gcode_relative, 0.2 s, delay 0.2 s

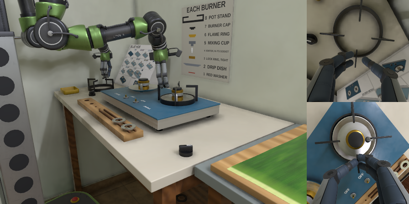R 392 -353 948, -2 -17 -98, -81 -58 12, 0, tips 0 -7 144, 12 7 146, -12 7 145. L 509 262 914, 0 0 -100, 84 54 0, 19, tips 0 18 145, 12 -18 147, -12 -17 147. Base. Camera -264 -991 1131, 65 71 -27, 73 -69 -3

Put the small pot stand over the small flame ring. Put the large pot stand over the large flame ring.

T2 G91 G1 X-2.3 Y-2.3 Z-11.3 A-0.4 B-0.2 C-0.5 S18.3
